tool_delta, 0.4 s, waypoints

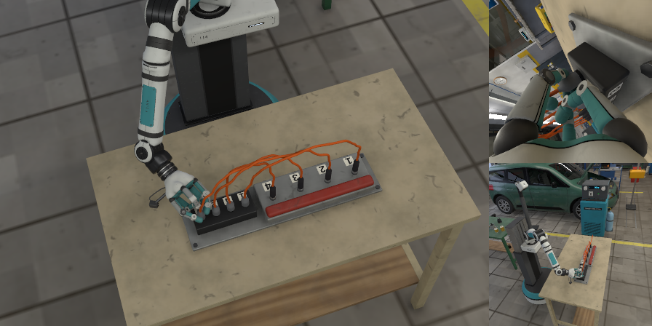R -202 1747 950, 63 39 -68, 69 13 71, 13, tips 0 -18 150, -20 7 93, -1 11 140, -12 7 143, -26 -9 108. Base. Camera 2618, -4 84 54, 100 4 0

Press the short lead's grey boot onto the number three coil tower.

R498500500500502500487t500522487i500500500m498487493r515490490l500500500 B500500500
